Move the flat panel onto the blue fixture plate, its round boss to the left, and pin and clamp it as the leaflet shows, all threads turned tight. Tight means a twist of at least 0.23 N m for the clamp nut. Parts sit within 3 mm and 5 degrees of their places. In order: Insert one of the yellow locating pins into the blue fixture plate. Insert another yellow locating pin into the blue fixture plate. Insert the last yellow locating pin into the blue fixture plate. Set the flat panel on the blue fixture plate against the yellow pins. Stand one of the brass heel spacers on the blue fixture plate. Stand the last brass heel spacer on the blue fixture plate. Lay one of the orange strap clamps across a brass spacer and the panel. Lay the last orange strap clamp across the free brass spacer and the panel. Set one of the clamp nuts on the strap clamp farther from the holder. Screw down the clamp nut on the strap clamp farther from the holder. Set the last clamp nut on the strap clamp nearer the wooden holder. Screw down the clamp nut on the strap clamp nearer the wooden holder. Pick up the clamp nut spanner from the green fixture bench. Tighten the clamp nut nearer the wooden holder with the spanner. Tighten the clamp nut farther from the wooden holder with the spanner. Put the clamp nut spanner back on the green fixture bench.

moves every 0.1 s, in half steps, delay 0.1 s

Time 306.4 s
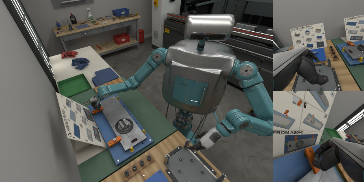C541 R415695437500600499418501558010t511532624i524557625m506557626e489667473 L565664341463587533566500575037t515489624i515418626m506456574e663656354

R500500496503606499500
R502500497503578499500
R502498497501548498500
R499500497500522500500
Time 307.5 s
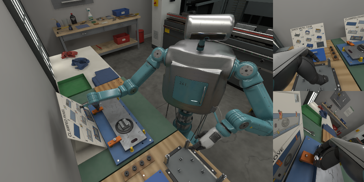C541 R416695437500600500477500597008t511534624i524558625m507557626e483658450 L565664341462587533566500575037t515489624i515418626m506456574e664656354

Rt502461501i494538500m498485457
Ri495532497m498490458
Rt501477496i495521495m501499474
Rt501487497i496510497m501501491
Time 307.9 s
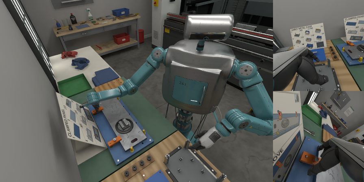C541 R415695437500600500477500597053t514501626i520595627m505542584e483657449 L564664341463587533566500575037t515489624i515418626m506456574e664656354

Rm501500496
R500500500
R501498498t500506501i499498501m500500499
R500488500t500512501i499492501
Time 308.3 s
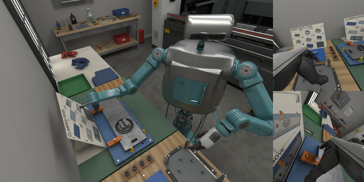C541 R415695436500600500477500597071t515488623i516606624m506543574e483657449 L564664341463587533566500575037t515489624i515418626m506456574e664656354

R499478502t500514500i500488501e503496488
R500462504500496500500t500512495i500489500e514502473
R505452515499490502500t500511489i500493498e523512474
R516452544500482504500t501512484i500492490e533534503
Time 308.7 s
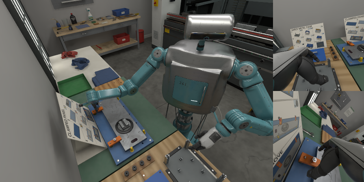C541 R415690437500600500475500597049t516504623i515592626m506543574e484657447 L564664341462587533566500575037t515489624i515418626m506456574e664655354

R524458577499472506500t500508488i500488482e541554536
R532468603498458508500t500505492i501490484e550566569
R537474618495448509500t499504497i500500502
R538478623494440510500t501511497i501495504m500500498
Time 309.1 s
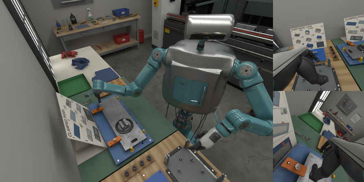C541 R421681454495600496452501588029t516516607i516577609m506543574e496671459 L564664341463587533566500575037t515489624i515418626m506456574e664655354

R538482623491436511500t500502500i500500499m500500501
R538486623489434510500t501505499i501493493m500500499
R537488625490436508500t501508498i502490493m500500497
R537492622491440507500t501511497i502488495
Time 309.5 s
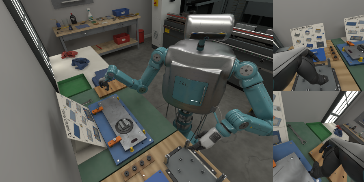C541 R428678476492599487421501561023t516522606i516575610m506543574e506677476 L565664341462587533566500575037t515489624i515418626m506456574e664655354

R535496616490446506500t499494501i499504499m500500502
R532500603491454504500t499489502i498509501
R527504588492464502500
R519510570495476501500
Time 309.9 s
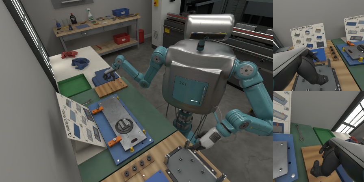C541 R435677500495597478403500526021t516522606i517573607m506543574e514677492 L565664341462587533566500575037t515489624i515418626m506456574e664655354

R515514553496484502500
R510514534497490501500i500501500
R506512517
R503506507500498500500
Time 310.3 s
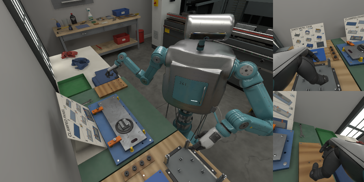C541 R439679511497597474401500512027t516518606i516576607m506543574e516675499 L565664341462587533566500575037t515489624i515418626m506456574e664655354

hold
R500502500
hold
hold
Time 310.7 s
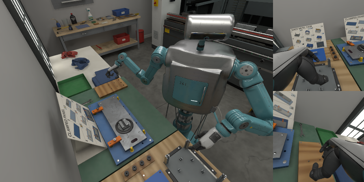C541 R439680512497597474401500511027t516518606i516576607m506543574e517675499 L565664341463587533566500575037t515489624i515418626m506456574e664655354

Re512494519
Re527486544
Re539478560
Re540472566
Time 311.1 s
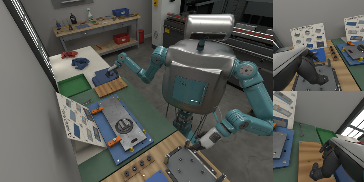C541 R439680512497597474401500511027t516518606i516576607m506543574e520674503 L564664341462587533566500575037t515489624i515418626m506456574e664655354

R500498500e538466565
R500498500e535460563
Re531454561
Re530450560
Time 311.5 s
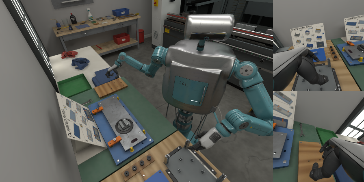C541 R439680512497597474401500511027t516518606i516576607m506543574e528667517 L564664341462587533566500575037t515489624i515418626m506456574e664655354

Re526446558
Re521440554
Re516442547
hold
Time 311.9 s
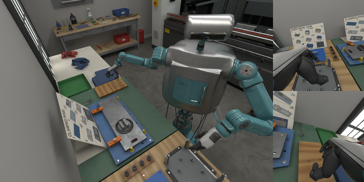C541 R439680512497597474401500511027t516518606i516576607m506543574e533656529 L565664341463587533566500575037t515489624i515418626m506456574e664655354

hold
R500500500
hold
hold
B499499502
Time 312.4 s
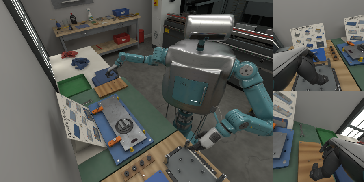C541 R439680512497597474401500511027t516518606i516576607m506543574e534652532 L565664341463587533566500575037t515489624i515418626m506456574e664656354

B495495508
B488489517
B480481528
B473474539
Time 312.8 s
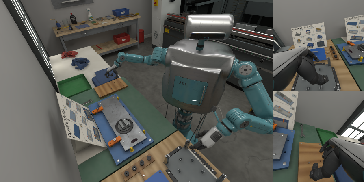C541 R437680511498597474400500509027t516518606i516576607m506543574e531652534 L567664343462587532564500577037t515489624i515418626m506456574e665656359

B468468547
B463463554
B460459561
B457456566
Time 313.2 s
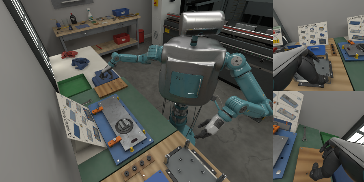C541 R423680506502597474400500492027t516518606i516576607m506543574e509652545 L578664361457587526551500586037t515489624i515418626m506456574e674656398

B455453569
B453452571
B453452571
B455453569
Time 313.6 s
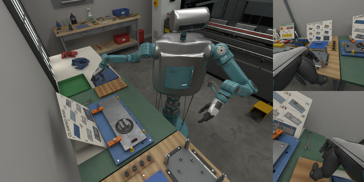C541 R408680497507597475403500474027t516518606i516576607m506543574e489652551 L587664384453587517534500594037t515489624i515418626m506456574e675656432

B457455566
B460458562
B463462556
B468468548
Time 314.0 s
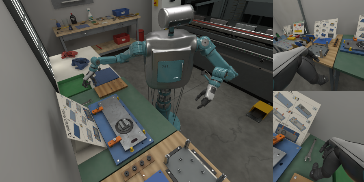C541 R394680484512597477411500455027t516518606i516576607m506543574e462652553 L592664410450587507514500599037t515489624i515418626m506456574e668656475

B473474540
B480481530
B486487520
B493494510
